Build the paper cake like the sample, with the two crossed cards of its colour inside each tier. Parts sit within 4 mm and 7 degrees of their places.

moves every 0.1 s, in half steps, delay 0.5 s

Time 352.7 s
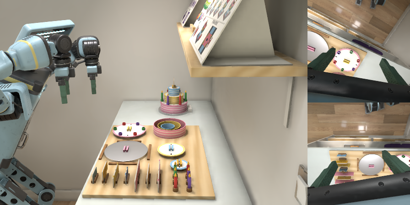C519 R410590536501600501481499598110e359554481 L422606616500600500482500598110e392564686

hold
B501499499
B504495497
B508489494
B513483491
B517478488
B520474485
B522470483
B524467482
B526465481
B527464479
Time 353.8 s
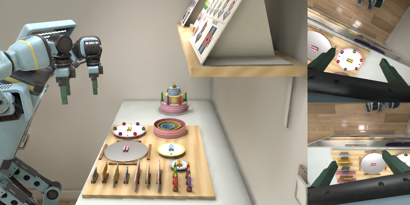C519 R414589530501600500483500599110e362554475 L427606609500600499484501599110e400564678

B527464479
B527464480
B527465480
B525467481
B522470483
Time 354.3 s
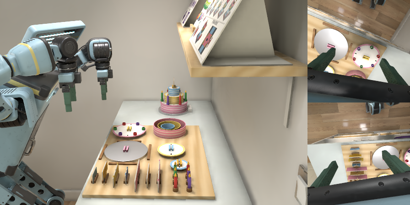C519 R424590508501600501490500600110e369554456 L443606587500600499491500600110e421564657

B520473485
B517478488
B513483490
B509488493
B505493496
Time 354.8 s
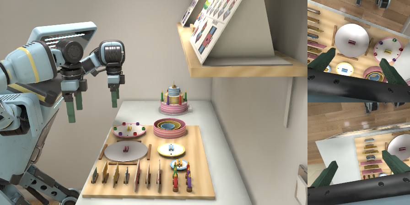C519 R434590484501600501498499600110e374554437 L458606560499600500498500600110e442564633

hold
hold
hold
hold
hold
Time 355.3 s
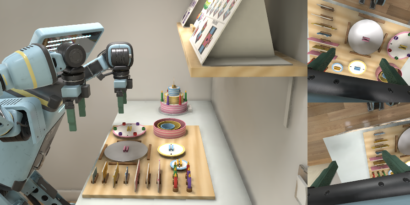C519 R438590471501600501501499600110e377554427 L466606546499600500502500600110e450564621

hold
B501499494
B502499486
B502499484
hold
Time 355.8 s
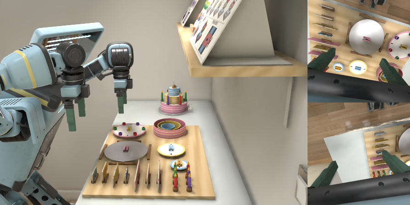C519 R438590471501600500502500600110e376554427 L465606547499600500502500600110e450564621

hold
hold
hold
hold
hold
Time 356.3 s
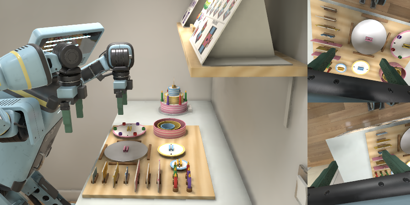C519 R435590468501600500505499600110e372554426 L466606542499600500506500600110e453564618

hold
R499500498500502500500
R497502495502504499500
R497504488504508500500
R495508485505510502500e489512492
R494510483507512501500e485514492
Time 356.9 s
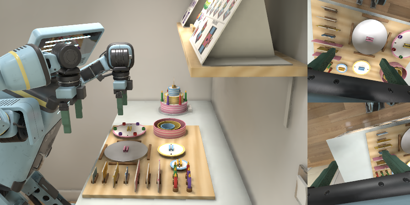C519 R435590468501600500505500600110e373554427 L465606542499600500506500600110e453564618

R493510481509514500500e483520488
R492514479509516500500e483526484
R493518477510518502500e483530484
R493522477512520503500e482534482
R491524477515522504500e483542479
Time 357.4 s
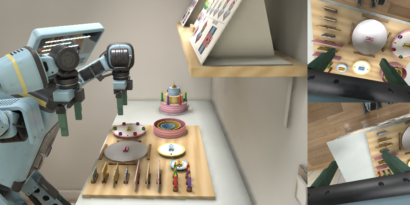C519 R434591465501600505513495599110e370557424 L465606542499600500506500600110e453564618

R490526480515522504500e486544480
R492532484516520506500e489546481
R496534487517520507500e493548481
R497538490518520509500e498552481
R498540496518518509500e503554483
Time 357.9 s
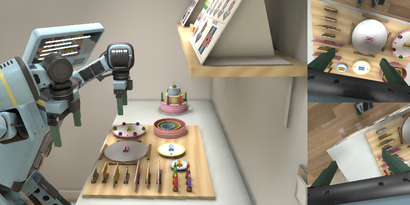C519 R432596459501599516530485594110e365566419 L465606543499600499506501600110e453564618

R502542504519516511500e507558483
R504544509518514514500e515560484
R508544516516514515500e524562486
R511542523516512515500e531556490
R516540528514510515500e538554491
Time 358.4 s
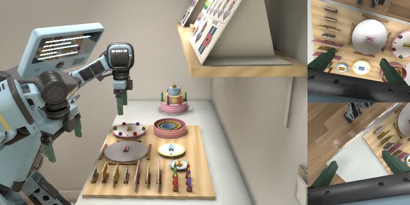C519 R431606455498595532548473583110e364580414 L465606542499600500506501600110e453564618

R522538532510510517500
R532536538509512518500
R538532542506514517500e563542503 Le500500500
R543526544500516518500e568530507
R552522548495520518500e577520512
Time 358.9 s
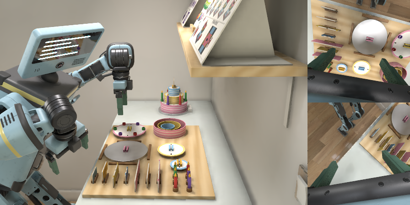C519 R434617460491588547562468572110e371596411 L465606542499600500506500600110e453564618

R557520550493522517500e582512518
R556516548488524517500e579502522
R556512548485524514500e579492526
R556508548481524511500e573482527
R553504546478524510500e570474531
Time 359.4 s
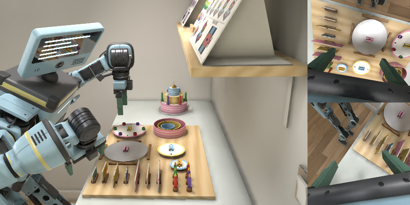C519 R445625472483584552576478561110e389607412 L465606542500600500506500600110e453564618

R549502543475526508500e567468534
R548502539475526503500e558464534
R543498535474524501500e552460535
R541494529475524499500e546454536
R536496525475524499500e539456535 Le500500500
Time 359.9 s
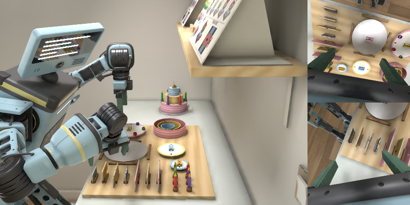C519 R460628485482589543590497544110e410604419 L465606542499600500506500600110e453564618

R535492521476524496500e532454534
R532492516477522493500e526456532
R530490512479520492500e520460528
R526490508481518493500e517464527
R522492505484516494500e514468524
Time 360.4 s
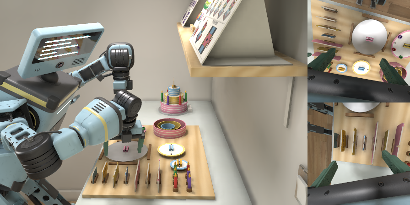C519 R472627494488596524597507521110e424593429 L465606542499600500506500600110e453564618

R520490504488514493500e510472520
R515492504489512492500e505476515
R510494502491508495500e504480513
R506494499494506496500
R504498500
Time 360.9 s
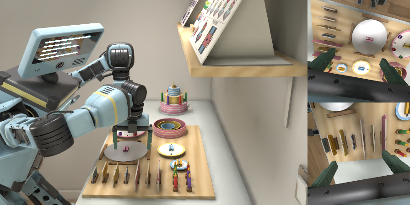C519 R479625497495600507600504501110e430582437 L465606543499600500506500600110e453564618

hold
R500500500
hold
hold
R500500500500500500460 L509506514500502500460
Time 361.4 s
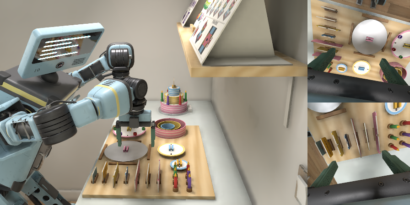C519 R482624497500600500600500494110e431578440 L465606543499600500506500600110e453564618

R502502499500500500460 L518512529500502500460
R512508501500500500460 L532518549500504500460
R523516502500500500460 L543524566500506500460
R538528502500498500460 L551528578500506500460
R555538503500498500460 L553532583500506500460e501522566
R563552503500500500472 L553532583500506500467e498524565
R563560501499500498500 L553530583500508500500e497526559
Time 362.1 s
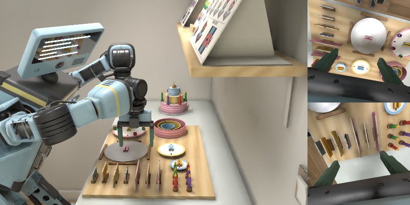C519 R482624497500600500600500494086e431578440 L468607547499600500507501600083e454566623

R551566500 L553530583502508499500
R536564501 L555530582502506499500
R518550500 L555530582500506500500
R507534501 L554532585500506500500
R501518502 L553532583500508500500
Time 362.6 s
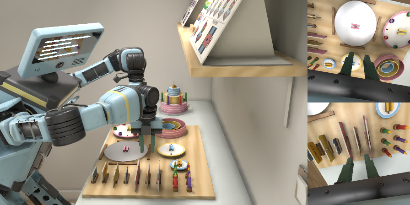C519 R495634498500600500600500494022e439584447 L482615568500600499513501599014e454573641

L553530583502508499500e490520534
L553530583502506499500e490516529
R499498498500498500500 L553530583499506498500e492518526
L553532583500506500500e492520521
R500500500 L553534583500506500500
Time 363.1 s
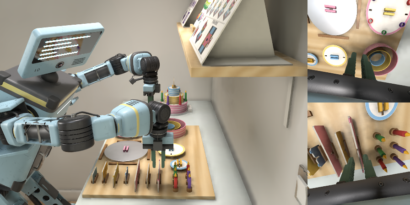C519 R502648498500600500600500494022e442590449 L497624591500600499519501598014e452582654

L553536579502508499500
L551542578502508499500
L546550569
L536558556499504498500
L523552533
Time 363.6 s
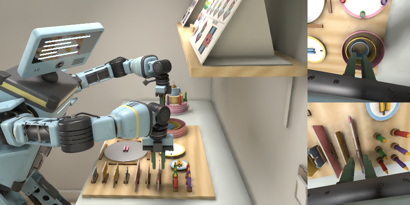C519 R502648498501600500600499495022e442589449 L512632613499600499525501597014e451587660

L510538515
L504520503502500499500
hold
hold
hold
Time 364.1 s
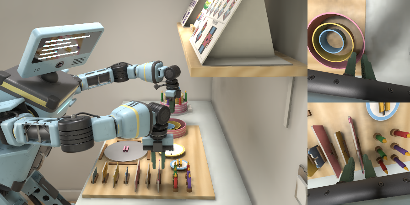C519 R502648498501600500600499495022e442589449 L524646631500600499531501595014e452595660

R501512502502502499497
R501524502
R500532500500500500497
R500534500500500500500
R500530500500500500497
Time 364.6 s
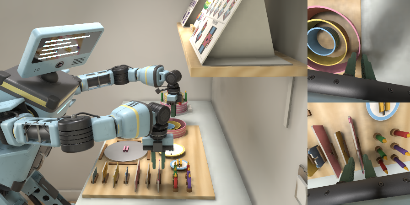C519 R502648498501600500600499495022e442589449 L525649632500600500531500595014e452596660

R499520498
R500508500500500500497
R500502500
R500500500500500500497
hold
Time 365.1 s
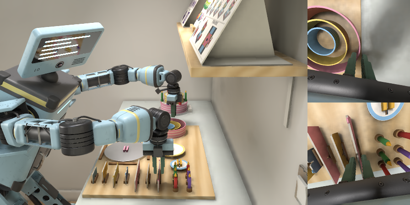C519 R502655498501600501600499495013e442593449 L525649632500600500531500595014e452596660

R500498500500500500497
R500486500
R499468503
R491450513500500500506e496468502
R479440530
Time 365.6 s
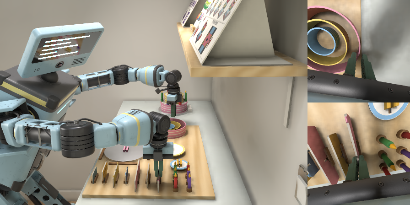C519 R502656498501600501600499495004e442594449 L525649632500600500531500595014e452596660

R466450554
R453470573
R447486583
R446492586
R446496586
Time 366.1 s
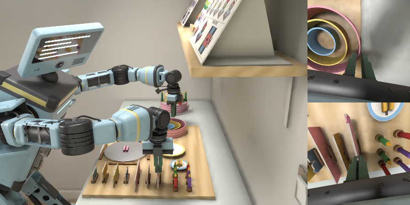C519 R501648500501600501600499495003e442588450 L525649632500600500531500595014e452596660

R445496584e515482540
R445496584 Le498494501
R447496583
R445496584
R446504581
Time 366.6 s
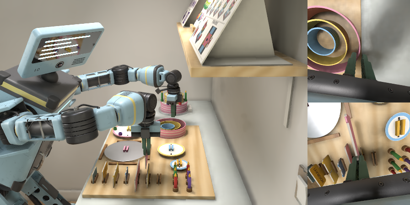C519 R487642521501600500600499495003e445584457 L525649632500600500531500595014e452596660

R450516577
R459526566
R473532542
R489530519
R498518505
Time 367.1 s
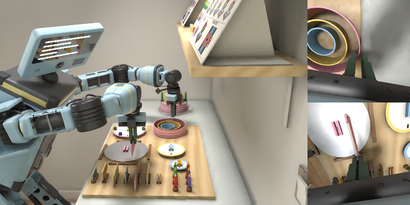C519 R472641544500600501600500495003e450580471 L525649632500600500531500595014e452595660

R498506501
hold
hold
R502500499
R502504499
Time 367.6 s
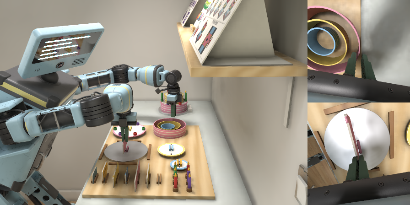C519 R465648556500600501600500495003e452583480 L525649632500600500531500595014e452596660

R500508500501500497500
R500508500
R500506500
R500508500
R500512500
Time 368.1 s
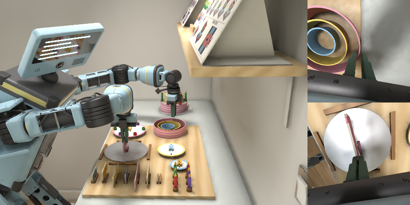C519 R465649556500600501600500495003e452584480 L525649632500600500531500595014e452595660

R500512500
R500512500
R500510500
R500510500
hold
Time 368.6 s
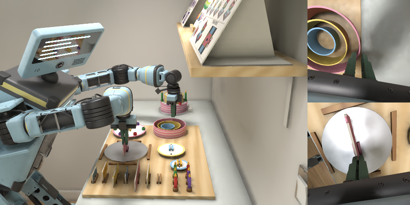C519 R465651556501600501600499495003e453585480 L525649632500600500531500595014e452595660

R500504500
R500500500
hold
hold
hold
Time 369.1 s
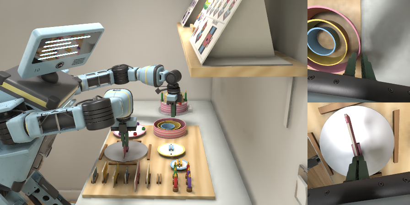C519 R465653556501600501600499495003e453586480 L525649632500600500531500595014e452595660

hold
hold
R500500500500502500513
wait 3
R500492500
R500478500500498500500
R504458494
R506440480
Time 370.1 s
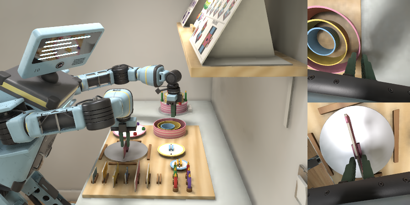C519 R465653556501600501600499494016e453586480 L525649632500600500531500595014e452595660

R511440455500500500506
R520464426
R526488406
R529498398
R528502396e465508417
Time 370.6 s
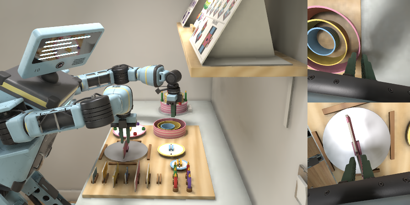C519 R465645554501600501600499495016e452582477 L525649632500600500531500595014e452595660

R527502398499500503500e462504425
R527502398
R528504400
R528512402
R526524410
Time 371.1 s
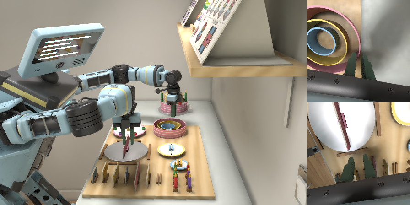C519 R472640529502600502600499495022e444582456 L525649632500600500531500595014e452595660

R519534429
R511536459
R506528484
hold
hold
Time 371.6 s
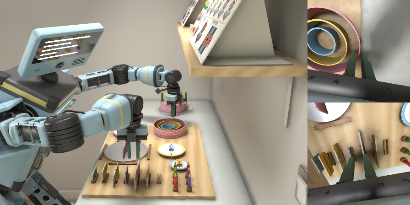C519 R479643503501600501600499495022e434587440 L525649632500600500531500595014e452595660

R500500500
hold
R500506500500500500497
R498514501
R497524499500502500497e500504500
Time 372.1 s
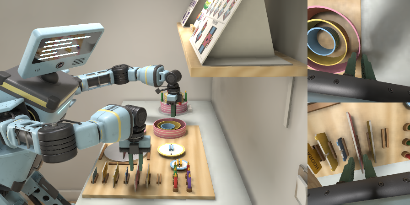C519 R481649497501600501600499495022e432590437 L525649632500600500531500595014e452595660

R500530500500502500497e503506501
R500528500500500500497
R500524500500500500497
R500514500500500500497
R500506500500500500496
hold
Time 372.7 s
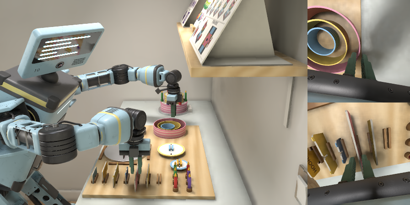C519 R481653497501600501600499494016e432591437 L525649632500600500531500595014e452596660

hold
R500500500500500500497
hold
hold
hold
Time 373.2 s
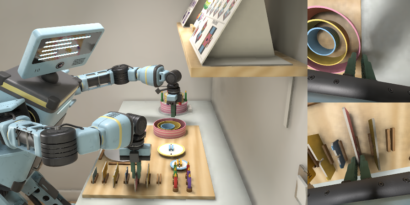C519 R481657497501600501600499494008e432593437 L525649632500600500531500595014e452596660

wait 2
R500484500
R499466503500498500500
R498444514500490500500
R495430531500478500500
R491438555500458500500
R488456577500444500500e531472545
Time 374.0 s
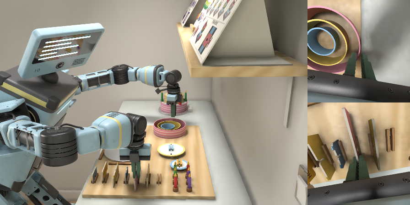C519 R481656497501600501600499494003e432592437 L525649632500600500531500595014e452596660

R486474587500436500500e538480557
R485484589500434500500e537484558
R485494589500436500500
R487494588500436500500
R487496588500436500500
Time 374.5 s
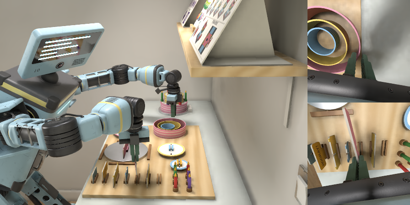C519 R479641508501600501597499523003e436586443 L525649632500600500531500595014e452595660

R484496587500436500500
R486498587500436500500
R486500587500436500500
R487508584500440500500e520506570
R487516575500446500500e516506566
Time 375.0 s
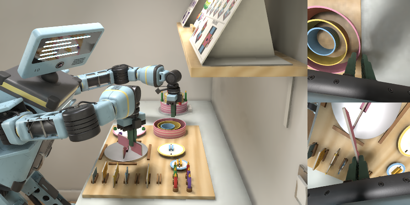C519 R475638533501600501566499575003e446584460 L525649632500600500531500595014e452595660

R491524551500462500500
R495526527500478500500
R500520509
hold
hold
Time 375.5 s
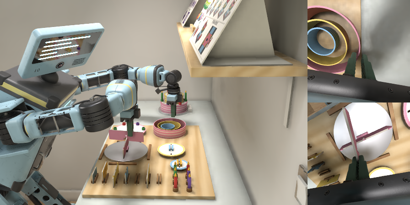C519 R471639555500600501515499599003e453585480 L525649632500600500531500595014e452596660

hold
R499500498
R499504498
R498508501501500502500
R498510501
R500508500
R502510499
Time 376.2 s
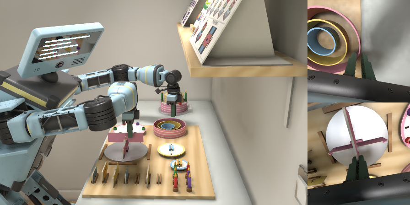C519 R471643559500600501505499600003e454587483 L525649632500600500531500595014e452595660

R500510500
R500512500
R500512500
R500512500
R500512500
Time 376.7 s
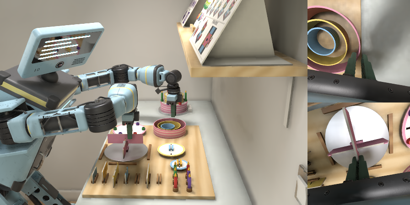C519 R470645559500600501505499600003e454589483 L525649632500600500531500595014e452595660

R500512500
R500510500
R500510500
R500512500
R500512500
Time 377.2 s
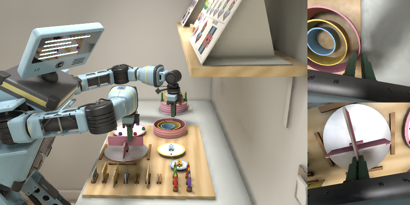C519 R470648559500600501505499600003e454591483 L525649632500600500531500595014e452595660

R500510500
R500510500
R500510500
R500506500
R500502500
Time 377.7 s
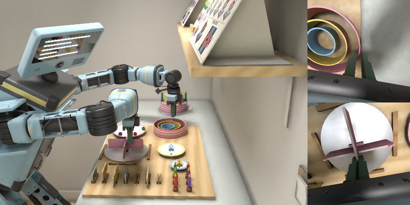C519 R471652559500600501505499600003e455592483 L525649632500600500531500595014e452595660

hold
hold
R500502500500500500497 L500510500
L498520501500500500496
L498528501
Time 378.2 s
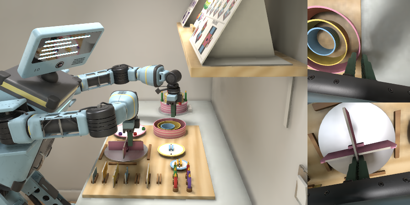C519 R470654559500600501505499600003e455593483 L525649632500600500531500595014e452595660

R500502500500500500506 L500530500
L500526500
L500518500
hold
hold
R500502500500500500513 L500500500500500500497
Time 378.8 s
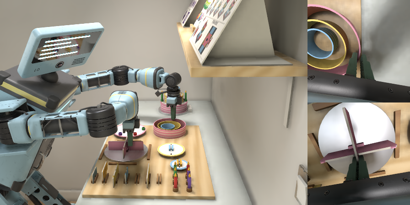C519 R470654559500600501505499600003e455593483 L524655632500600500531500595010e452598660

hold
L500500500500500500497
hold
hold
L500500500500500500506
